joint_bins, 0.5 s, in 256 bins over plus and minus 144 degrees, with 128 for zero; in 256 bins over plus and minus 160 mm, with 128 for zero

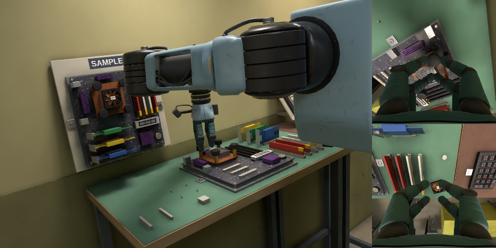R joints 99 82 -96 124 -87 92 -49, 385 -326 126, 0 0 -100, 0 -100 0, 16, tips 19 -16 131, 19 16 131, -19 16 131, -19 -17 131. L joints 90 20 -96 83 -90 84 35, 505 47 72, 0 0 -100, 88 -47 0, 18, tips 19 17 130, 19 -17 131, -19 -4 126, -19 6 127. Torso joints 690. Base. Camera -227 592 350, 82 -54 -22, -57 -82 -11

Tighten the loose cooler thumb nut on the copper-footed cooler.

128 128 128 128 128 128 128 37 128 128 128 128 128 128 128 128 128 128 128 128 128 131 128 131 128 128 74 6 128 128 128 128 127 129 128 127 128 128 128 128 128 128 128 128
